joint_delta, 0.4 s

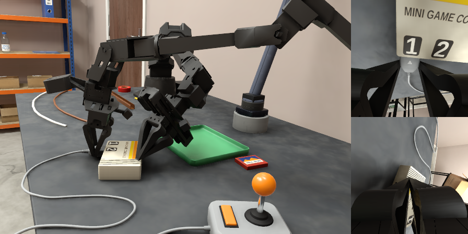R joints 71 61 39 -49 60 167, 402 119 38, 75 16 -65, 63 12 76, 0. L joints 51 52 46 -6 71 30, 460 14 19, 19 -7 -98, 38 92 1, 29. Camera 597 569 259, -49 -82 -28, -86 50 5

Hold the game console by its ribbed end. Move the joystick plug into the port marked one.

L501494511499494502490
